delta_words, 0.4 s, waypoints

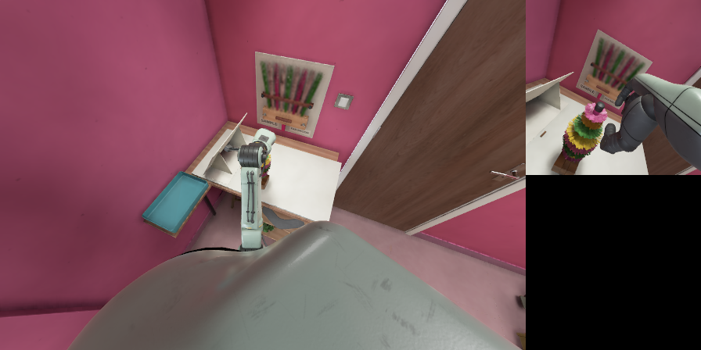R -9 585 560, -2 93 38, 40 -34 85, 27, tips 22 24 129, 22 88 130, 8 53 89, -13 48 80. Base. Head -49 55. Camera 997, 0 82 57, 100 0 0

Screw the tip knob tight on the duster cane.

done
